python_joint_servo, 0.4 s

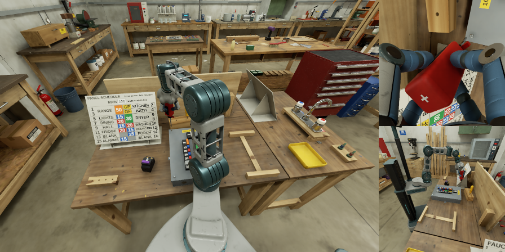R joints 42 -36 3 100 12 53 -128, 614 -208 280, 38 -17 -91, -30 91 -29, 37, tips 0 -27 156, 28 0 157, 0 28 158, -28 0 157. Torso joints 575. Base. Head -38 43. Camera 6 112 753, 58 -45 -68, -61 -79 0
arm.servo_j([0.734, -0.620, 0.048, 1.750, 0.202, 0.920, -2.234])
arm.gripper.move(0.037)
arm.move_thumb(0.000, -0.027, 0.156)
arm.move_index(0.028, 0.000, 0.157)
arm.move_middle(0.000, 0.028, 0.158)
arm.move_ring(-0.028, 0.000, 0.157)
torso.move(0.575)
base.move(0.000, 0.000, 0.000)
head.move(-0.658, 0.749)

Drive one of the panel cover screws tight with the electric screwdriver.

arm.servo_j([0.739, -0.609, 0.074, 1.738, 0.171, 0.932, -2.218])
arm.gripper.move(0.022)
arm.move_thumb(0.000, 0.006, 0.136)
arm.move_index(-0.019, 0.000, 0.122)
arm.move_middle(0.000, -0.022, 0.119)
arm.move_ring(0.019, 0.000, 0.122)
